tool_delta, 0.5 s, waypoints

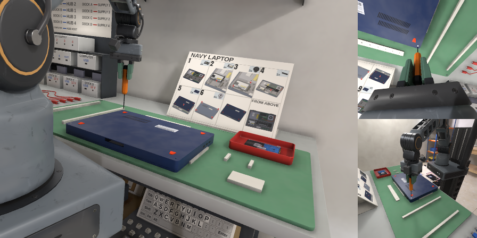R -170 95 812, 0 100 0, -100 0 -3, 18. Base. Camera 257, 3 27 96, 99 -12 0

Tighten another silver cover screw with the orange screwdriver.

R496494500500500361492
